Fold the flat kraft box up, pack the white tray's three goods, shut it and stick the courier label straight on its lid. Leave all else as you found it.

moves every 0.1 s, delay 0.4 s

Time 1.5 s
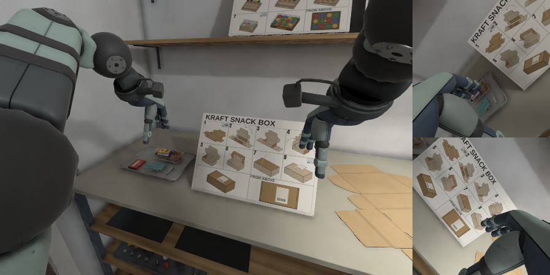C524 R552539318501600500526500597081t513490603i518589604m503590605r489590602e567513237 L472543354500600499474499404080t513510603i518411604m503411605r489410602e470517270 E515524

R500478499e500479501 L500478499e500479501
R501478499e500479501 L500479499e500479502
R500479499e501479501 L500479499e501479501
R500478499e500479502 L500478499e500479501
R500478498e500479502 L500478499e500479501
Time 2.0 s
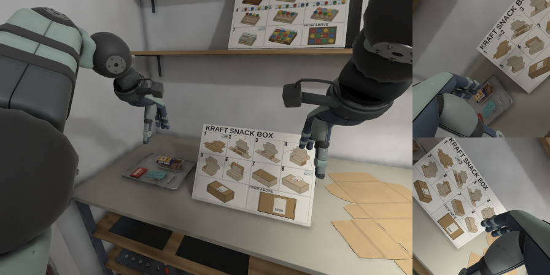C524 R552539318501600500526500597081t513490603i518589604m503590605r489590602e567514237 L472543354500600499474499404080t513510603i518411604m503411605r489410602e470517270 E515524

R500478498e500479501 L500477498e499479502
R500479499e500479501 L500478498e500480501
R500478499e499479501 L500478499e499480502
R500479499e500479501 L500479499e500479501
R500479499e501479502 L500479499e500479501
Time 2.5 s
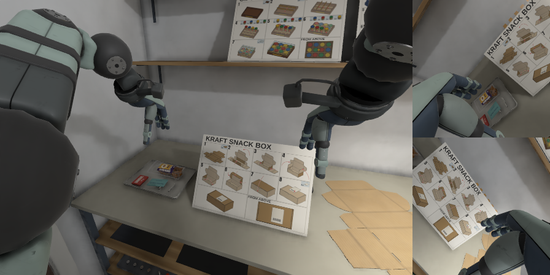C524 R552539318501600500526500597081t513490603i518589604m503590605r489590602e567514237 L472544354500600499474499404080t513510603i518411604m503411605r489410602e470517270 E515524

R500478498e501479502 L501478498e500479501
R500478498e500479501 L500477498e500479502
R500477499e499479501 L500477498e499479502
R500478499e500479501 L500478499e500479502
R500478499e500479501 L500478499e499479502
